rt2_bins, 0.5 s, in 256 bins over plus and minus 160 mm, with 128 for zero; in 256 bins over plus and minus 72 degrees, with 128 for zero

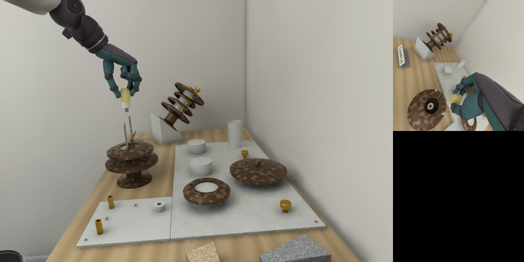R 435 354 1102, 3 3 -100, 50 86 4, 20, tips 16 29 124, 24 64 125, 6 65 125, -10 43 56, -22 41 51. Base. Camera 853 -296 1197, -29 91 -28, 95 29 -5

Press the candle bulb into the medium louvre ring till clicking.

0 123 132 73 127 129 130 241 127 126 128 128 130 128 128 130 129 128 128 128 128 128 128 128 128 128
